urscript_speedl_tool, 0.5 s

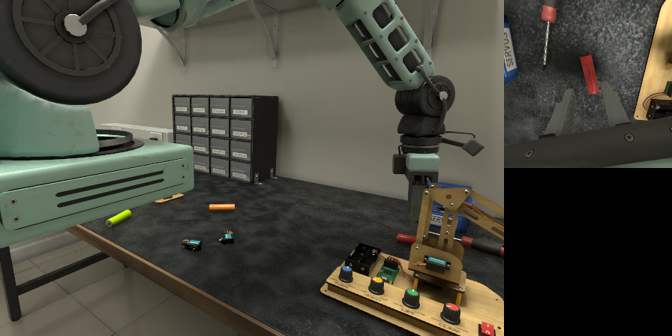R 334 209 553, 7 100 -2, -35 0 -94, 34. Camera 1041, 0 22 97, 100 -2 0

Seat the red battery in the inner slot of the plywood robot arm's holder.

speedl(in_tool([-0.034, 0.007, 0.090, 0.00, 0.14, 0.00]), a=5)
rq_move(176)
